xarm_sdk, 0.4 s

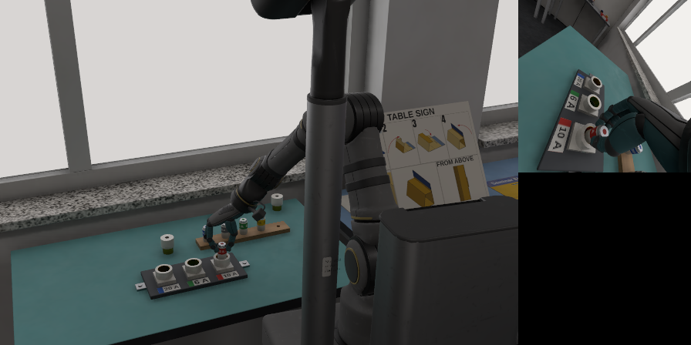R 434 215 65, 1 -1 -100, 35 94 -1, 14, tips 13 26 104, 20 52 105, 5 53 105. Base. Camera -775 436 792, 89 -23 -40, -25 -97 -1
arm.set_servo_cartesian([434.0, 215.0, 64.9, -179.5, 1.0, 159.5])
arm.set_gripper_position(148)
arm.move_thumb(13.2, 25.6, 104.3)
arm.move_index(20.2, 51.5, 104.9)
arm.move_middle(4.9, 52.9, 105.3)
base.move(0.0, 0.0, 0.0)

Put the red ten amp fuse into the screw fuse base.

arm.set_servo_cartesian([434.2, 215.1, 53.8, -179.5, 1.0, 159.5])
arm.set_gripper_position(4)
arm.move_thumb(13.6, 34.7, 101.7)
arm.move_index(19.4, 46.9, 103.4)
arm.move_middle(5.1, 47.9, 103.4)
base.move(-0.1, 0.0, 0.0)
